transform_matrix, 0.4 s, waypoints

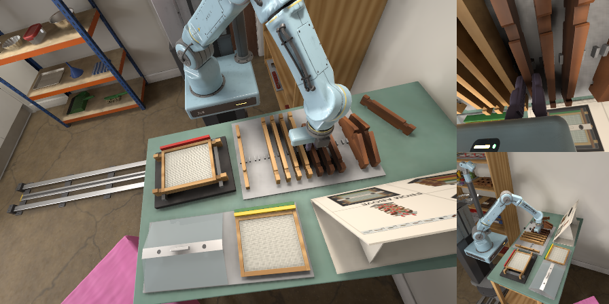R 499 331 46, 1 0 -100, 0 100 0, 12. Base. Camera 821 139 650, -51 -11 -86, 11 98 -19
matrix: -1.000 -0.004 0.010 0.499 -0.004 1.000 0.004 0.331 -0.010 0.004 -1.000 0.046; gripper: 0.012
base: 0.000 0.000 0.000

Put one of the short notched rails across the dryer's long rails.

matrix: -1.000 -0.004 0.010 0.499 -0.004 1.000 0.004 0.330 -0.010 0.004 -1.000 0.051; gripper: 0.000
